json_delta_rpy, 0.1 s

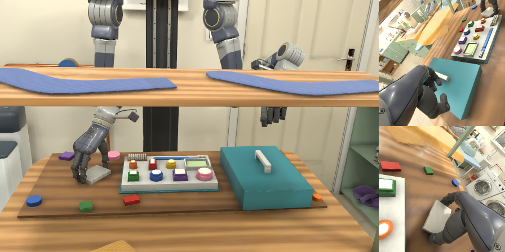R 492 -221 23, 0 0 -100, 79 -61 0, 80, tips 15 -1 124, 23 95 126, 6 95 125, -10 40 66, -22 39 60. L 454 310 151, 0 0 -100, -82 58 0, 11, tips 18 -28 107, 17 -66 108, 6 -44 74, -10 -40 66, -21 -39 60. Base. Camera 1468 -67 541, -93 12 -35, 11 99 4

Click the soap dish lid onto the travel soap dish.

{"right": {"grip": 0.66, "thumb": {"thumb_x": 0.0, "thumb_y": 4.4, "thumb_z": 0.0}, "index": {"index_x": -0.5, "index_y": -2.3, "index_z": 0.6}, "middle": {"middle_x": 0.0, "middle_y": -2.8, "middle_z": 0.0}}}
